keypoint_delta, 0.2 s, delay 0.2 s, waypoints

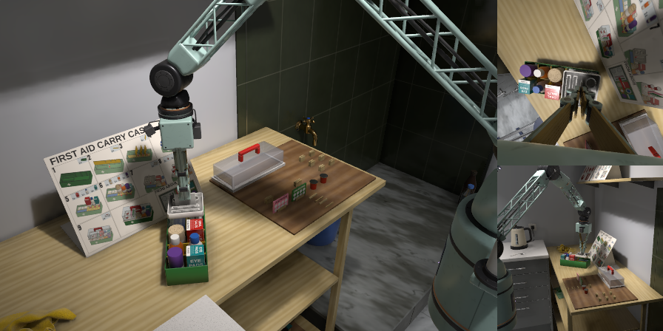R -186 692 984, 1 100 -6, -12 6 99, 3. Camera 847, 0 52 85, 100 0 0

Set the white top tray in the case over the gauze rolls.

R499523501499501503500501494
